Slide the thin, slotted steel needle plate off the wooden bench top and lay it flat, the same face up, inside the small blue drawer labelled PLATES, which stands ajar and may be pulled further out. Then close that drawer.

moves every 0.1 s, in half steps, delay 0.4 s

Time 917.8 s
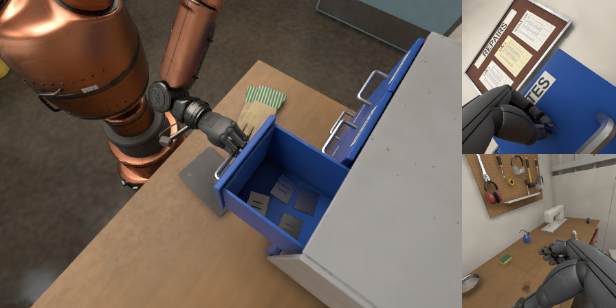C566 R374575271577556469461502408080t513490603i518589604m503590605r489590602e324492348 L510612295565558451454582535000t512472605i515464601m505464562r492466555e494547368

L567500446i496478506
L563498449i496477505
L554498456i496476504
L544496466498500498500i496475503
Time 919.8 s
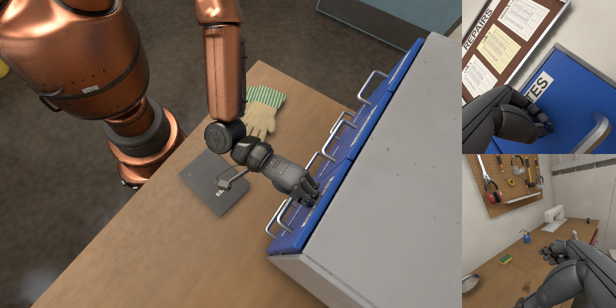C566 R375575271577556469461502408080t513490603i518589604m503590605r489590602e324492348 L541613272565558451454582535000t512469605i515460600m505464563r492466555e490557361

Li496475507
Li496474508
Li496473507
L505496493i496472506
L491490505i495468505
L473478522500498500500t500511500i496455500
L457466538502498502500t500524500i498445492e512450527
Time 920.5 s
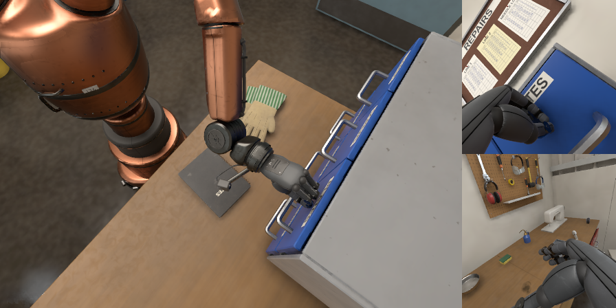C566 R375575271577556469461502408080t513490603i518589604m503590605r489590602e324492348 L541613272565558450455582535000t512469605i515459601m505464563r492466555e490557361

L446456546505498507500t500535500i501446483e511436533
L438454549508500511500t500533498i503473488e505426534
L438452547510500513500i502500500e499422533
L444456544510498513500i500514508e494428531
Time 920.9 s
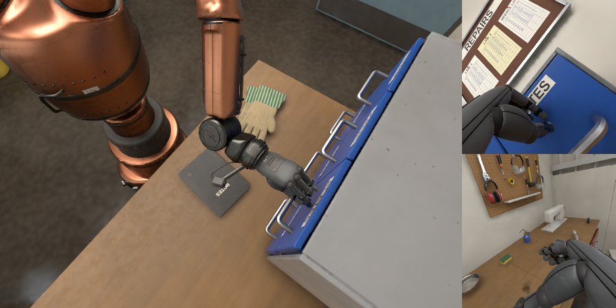C566 R375576270577556469461502408080t513490603i518589604m503590605r489590602e324492348 L537611274565558451454581536005t512470605i512442608m505464563r492466555e491552362

L453462537508498511500i500513506
L465472527507500507500
L478482517505500503500i500502501
hold
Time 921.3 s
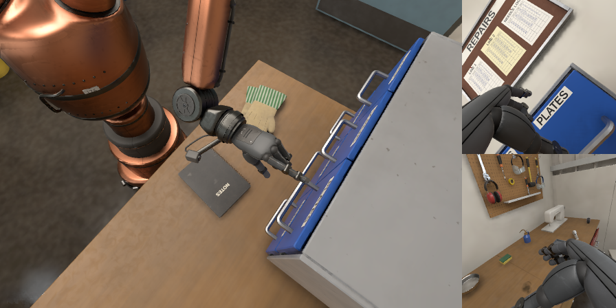C566 R375576270577556469461502408080t513490603i518589604m503590605r489590602e324492348 L525602284561565454448576539064t512507604i513398597m505464563r492466555e493537369

L498498502
hold
hold
hold
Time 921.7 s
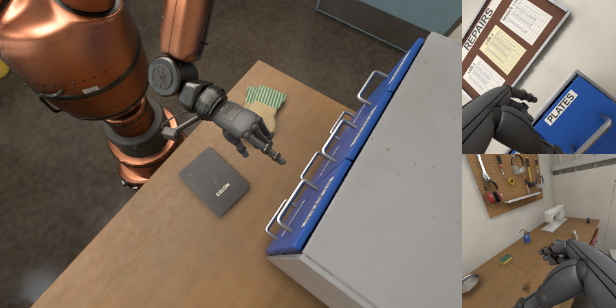C566 R375576270577556469461502408080t513490603i518589604m503590605r489590602e324492348 L517596290557570458444571542061t512510603i513411603m505464563r492466555e491527373

hold
hold
hold
hold
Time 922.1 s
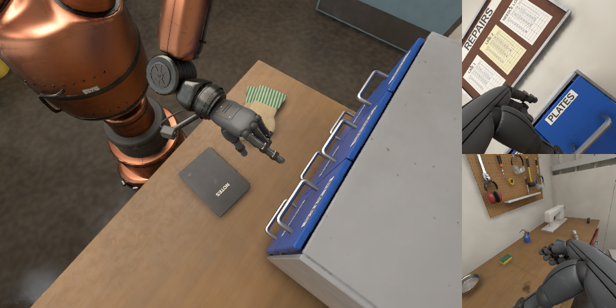C566 R375576270577556469461502408080t513490603i518589604m503590605r489590602e324492348 L516595290557570458444571542061t512510603i513411604m505464563r492466555e491527374

hold
hold
hold
hold
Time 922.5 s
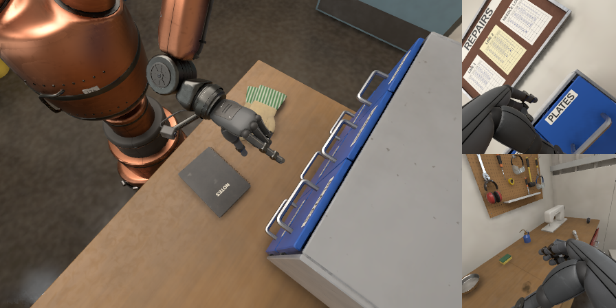C566 R375576270577556469461502408080t513490603i518589604m503590605r489590602e324492348 L516595290557570458444571542061t512510603i513411604m505464563r492466555e491527374

hold
hold
hold
hold
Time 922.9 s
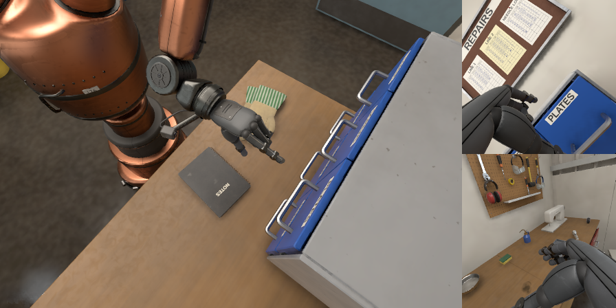C566 R375576270577556469461502408080t513490603i518589604m503590605r489590602e324492348 L516595290557570458444571542061t512510603i513411604m505464563r492466555e491527374

done
